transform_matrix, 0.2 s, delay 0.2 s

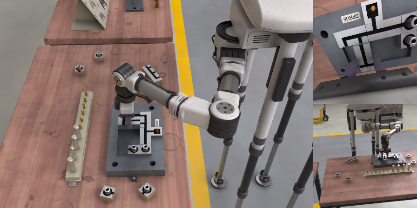R 629 121 919, 0 0 -100, 5 100 0, 41. Base. Camera 582 1038 1895, -4 -71 -70, -100 7 -1
matrix: -0.999 0.048 -0.004 0.629 0.048 0.999 -0.002 0.121 0.004 -0.002 -1.000 0.919; gripper: 0.041
base: 0.000 0.000 0.000

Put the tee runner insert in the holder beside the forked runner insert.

matrix: -0.999 0.048 -0.003 0.630 0.048 0.999 -0.001 0.121 0.003 -0.002 -1.000 0.911; gripper: 0.031
